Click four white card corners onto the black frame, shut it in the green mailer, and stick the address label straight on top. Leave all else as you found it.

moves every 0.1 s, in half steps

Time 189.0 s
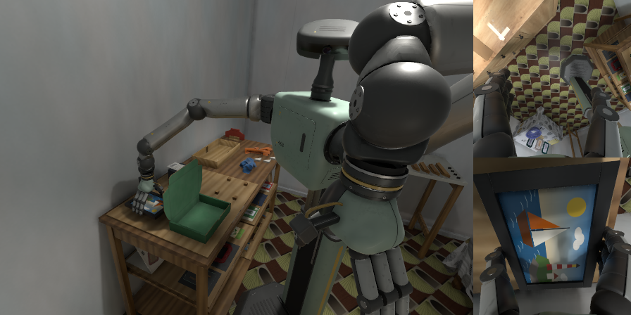C525 R404683486500600500455500411126t500416640i523581642m500581642r477581642e460567512 L538568302500600500462500592126t500576645i523426647m500426647r477426647e611489327

hold
hold
R503496501
hold
hold
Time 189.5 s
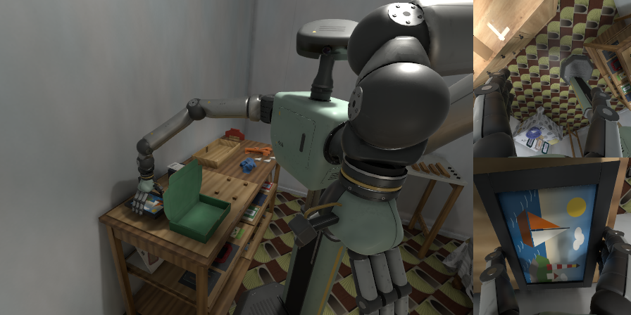C525 R403683486500600500455500411126t500416640i523581642m500581642r477581642e460567512 L538568302500600500462500592126t500576645i523426647m500426647r477426647e611489327

R502494499
hold
hold
hold
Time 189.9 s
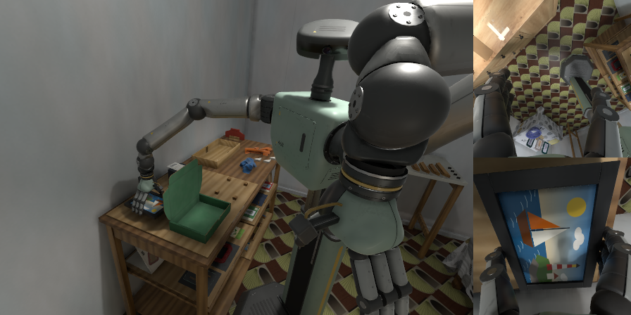C525 R403682486500600500455500411126t500416640i523581642m500581642r477581642e460567512 L538568302500600500462500592126t500576645i523426647m500426647r477426647e611489327

R503478501
R503456501
R503436501
R505430502
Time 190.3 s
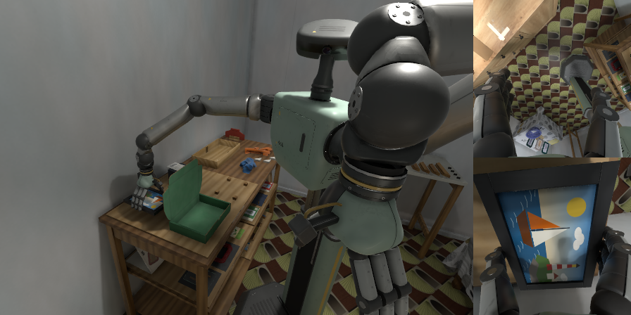C525 R403675486500600500455500411126t500416640i523581642m500581642r477581642e460562515 L538568302500600500462500592126t500576645i523426647m500426647r477426647e611489327

R504438500
R503454501
R502476499
R500490500
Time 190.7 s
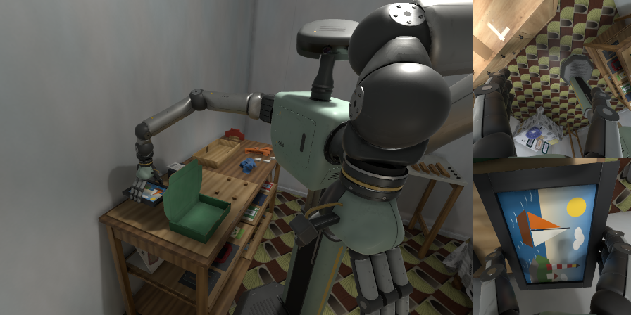C525 R403665486500600500455500411126t500416640i523581642m500581642r477581642e461557518 L538568302500600500462500592126t500576645i523426647m500426647r477426647e611489327

hold
hold
hold
hold
B500500497
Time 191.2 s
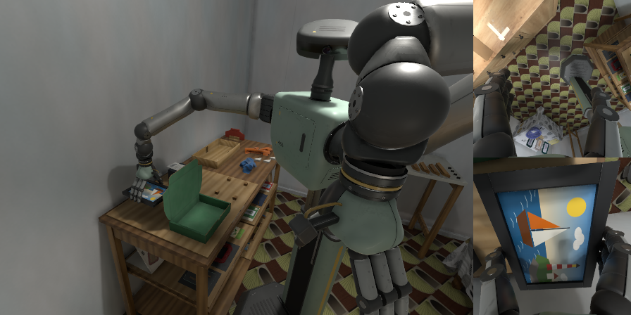C525 R403665486500600500455500411126t500416640i523581642m500581642r477581642e461557518 L538568302500600500462500592126t500576645i523426647m500426647r477426647e611489327

B499498487
R503496501 B498496472
B497493458
B496492446
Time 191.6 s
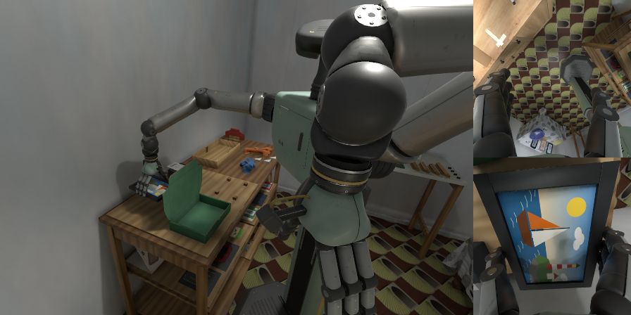C525 R408665500500600501448501414126t500416640i523581642m500581642r477581642e467557529 L528568307500600500469500595126t500576645i523426647m500426647r477426647e602489327

B495491438
B494490431
B494489427
B494489428
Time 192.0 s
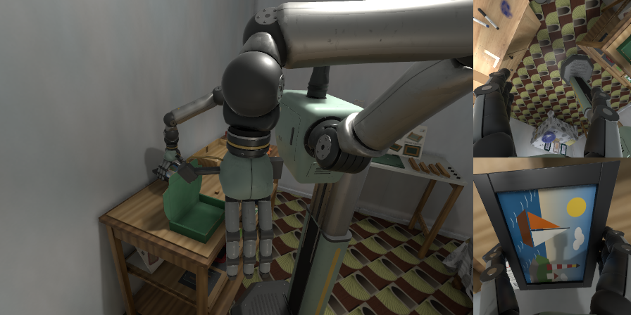C525 R424665539500600500432500427126t500416640i523581642m500581642r477581642e488557555 L503568326500600500488500599126t500576645i523426647m500426647r477426647e580489330

B494490429
B495491437
B496492446
B497494457
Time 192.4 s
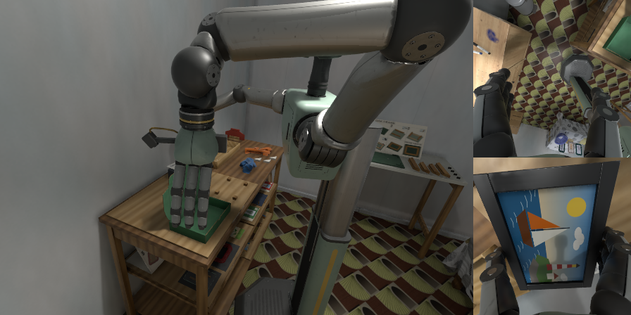C525 R447665573500600500419500441126t500416640i523581642m500581642r477581642e513557575 L484568348500600499508501600126t500576645i523426647m500426647r477426647e559489337

B497496470
B499498485
hold
hold
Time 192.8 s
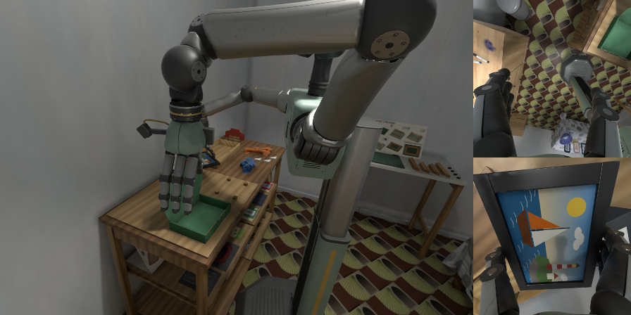C525 R455665581500600500416500446126t500416640i523581642m500581642r477581642e521557580 L479568355500600499514501599126t500576645i523426647m500426647r477426647e553489340

hold
hold
hold
R508496498t500523509i500487506
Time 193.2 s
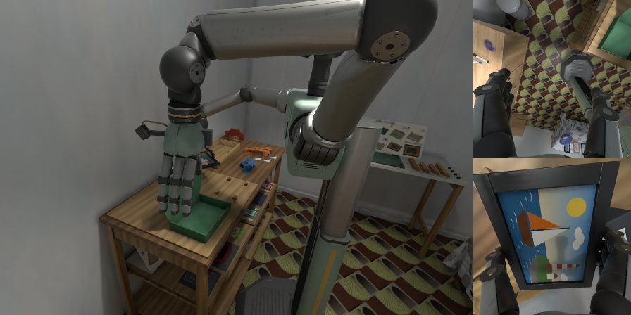C525 R455665581500600500416500446126t500416640i523581642m500581642r477581642e520557580 L478568354500600500514500599126t500576645i523426647m500426647r477426647e554489339

R524496485500506500500
R545496469500514500500
R568498452500528500500
R582498445500540500500
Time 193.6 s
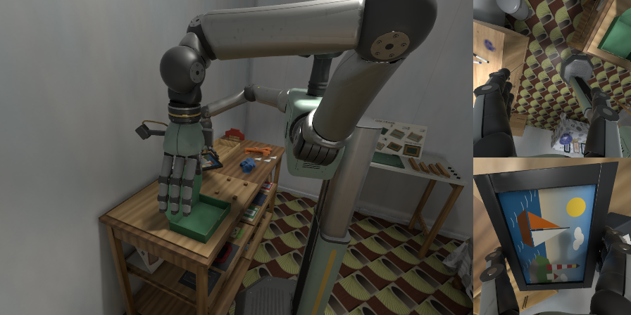C525 R463665575500600500410500456126t500416640i523581643m500581642r477581642e527557585 L478568354500600500514500599126t500576645i523426647m500426647r477426647e554489340

R589498441498546501500
R589496441498548501500e552502529
R588498439499548498500e543504520
R585500439499548498500e539508518
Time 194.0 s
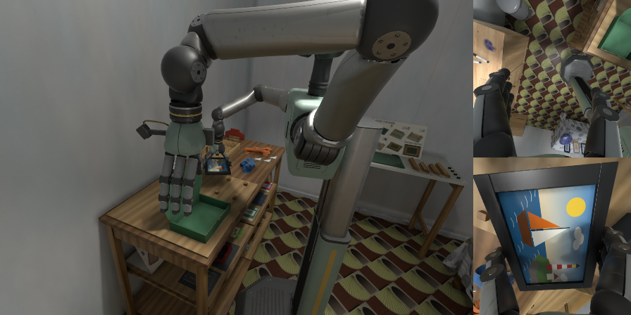C525 R482665562500600500401500489126t500416640i523581643m500581642r477581642e540558592 L479568355500600500514500599126t500576645i523426647m500426647r477426647e553489339

R584510441498548501500e532508513
R585522443498548501500
R572542452499548498500
R559564462499544498500
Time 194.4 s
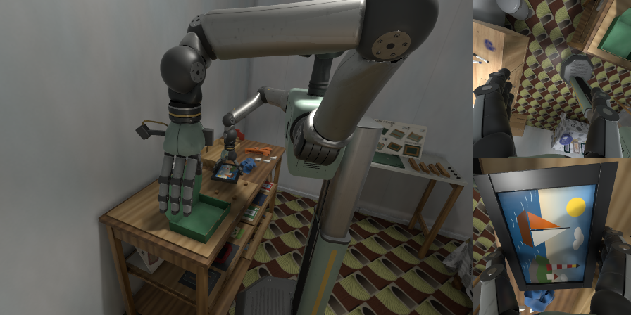C525 R499671551500600500403500525126t500416640i523581643m500581642r477581642e546561594 L479568354500600500514500599126t500576645i523426647m500426647r477426647e553489340

R534564475499530498500
R515550490498516501500
R505526497
R504506500500502500500
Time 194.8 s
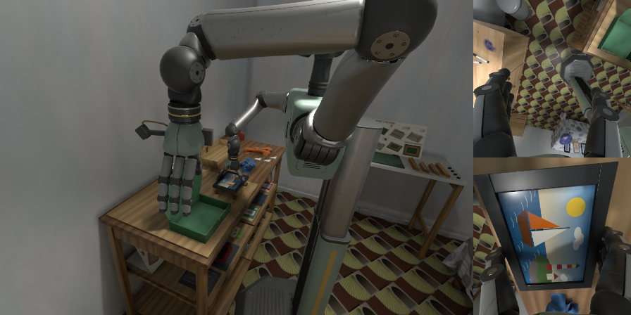C525 R504682547500600500408500540126t500416640i523581643m500581642r477581642e544567593 L478568354500600500514500599126t500576645i523426647m500426647r477426647e553489340

hold
R502496499
hold
hold
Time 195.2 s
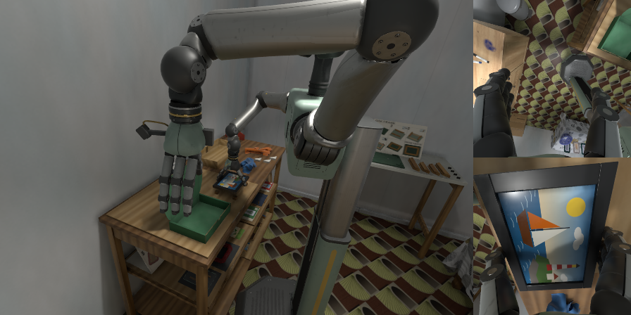C525 R504682547500600500408500540126t500416640i523581643m500581642r477581642e544567593 L478568354500600500514500599126t500576645i523426647m500426647r477426647e553489340

R500498500
R499498498
R500498500
hold
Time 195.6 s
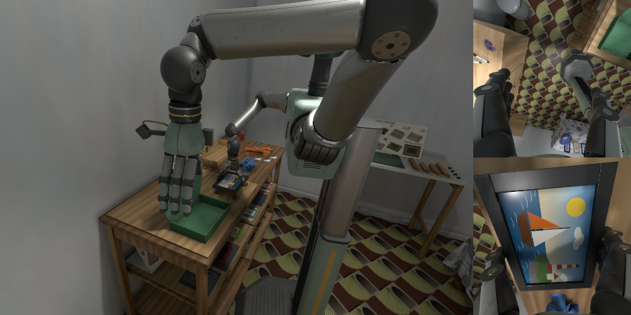C525 R503682547500600500408500540126t500416640i523581643m500581642r477581642e544567593 L478568354500600500514500599126t500576645i523426647m500426647r477426647e553489340

hold
Ri500488505r500488505
R502500499
R502506499
R502512499
